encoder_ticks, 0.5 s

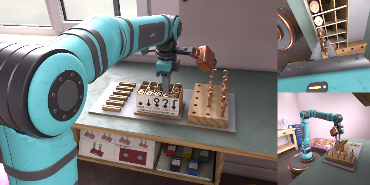R joints 13 6 97 0 77 83, 699 -144 138, 0 0 -100, 100 -10 0, 22. Base. Camera -90 -241 613, 82 21 -53, 21 -98 -6
2193,2116,3155,2049,2920,2991,22,0,0,2048

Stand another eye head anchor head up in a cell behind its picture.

2265,2145,3072,2049,2975,2919,22,0,0,2048
